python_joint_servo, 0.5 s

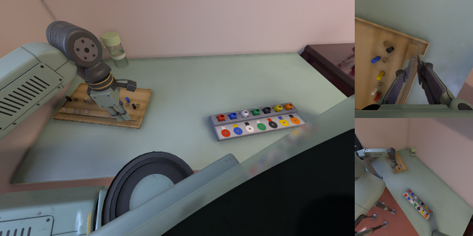R joints -76 103 63 132 62 100 45, 538 36 61, 0 0 -100, -96 28 0, 17. Torso joints 603. Base. Head -27 57. Camera 218 -32 428, 48 -24 -84, -45 -89 0
arm.servo_j([-1.329, 1.806, 1.108, 2.296, 1.084, 1.742, 0.786])
arm.gripper.move(0.017)
torso.move(0.603)
base.move(0.000, 0.000, 0.000)
head.move(-0.469, 0.998)

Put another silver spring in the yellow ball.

arm.servo_j([-1.331, 1.787, 1.144, 2.321, 1.119, 1.721, 0.781])
